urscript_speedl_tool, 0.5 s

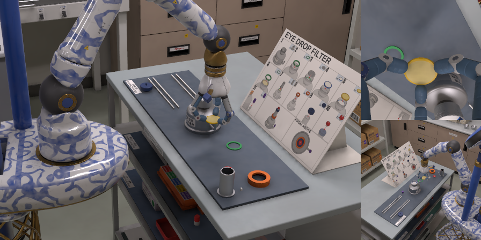R 115 853 1521, 1 100 0, -70 1 72, 40, tips 0 -28 133, 24 14 133, -24 14 133. Base. Camera 949, 1 49 87, 100 -2 0

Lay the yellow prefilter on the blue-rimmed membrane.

speedl(in_tool([-0.104, 0.163, -0.081, 0.00, 0.01, 0.06]), a=5)
rq_move(211)
set_thumb([0.000, 0.000, 0.000])
set_index([0.000, 0.000, 0.000])
set_middle([0.000, 0.000, 0.000])
set_base([0.000, 0.000, 0.000])
